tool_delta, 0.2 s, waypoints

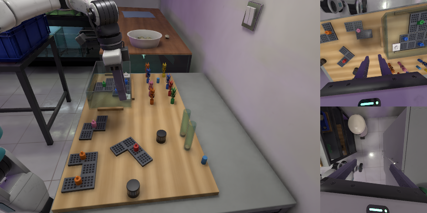R -98 254 -207, 0 100 0, -8 0 -100, 128. L -110 356 553, 13 99 2, -14 -1 99, 35. Base. Camera 486, 4 59 80, 100 -6 0

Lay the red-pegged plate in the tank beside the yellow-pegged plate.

R500500500500500500500 L491460504498496481500 B500500500
